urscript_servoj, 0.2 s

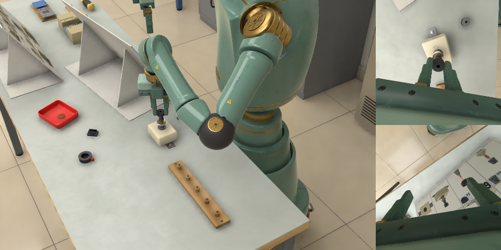R joints 121 48 -104 131 -107 100 -130, 361 -178 189, 0 0 -100, 0 100 0, 110. L joints 57 48 -50 131 132 -146 -152, 371 211 101, 0 -1 -100, -98 19 0, 22. Torso joints 314. Base. Camera 450 1377 1032, -10 -75 -65, -99 16 -3
servoj([2.1110, 0.8386, -1.8102, 2.2864, -1.8634, 1.7415, -2.2769]) # right
rq_move(0) # right
servoj([0.9959, 0.8342, -0.8700, 2.2807, 2.3080, -2.5417, -2.6559]) # left
rq_move(203) # left
set_torso([0.314])
set_base([0.000, 0.000, 0.0000])

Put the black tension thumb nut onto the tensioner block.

servoj([2.1111, 0.8365, -1.8097, 2.2855, -1.8630, 1.7419, -2.2761]) # right
servoj([0.9881, 0.8366, -0.8652, 2.2805, 2.3037, -2.5422, -2.6619]) # left
rq_move(255) # left
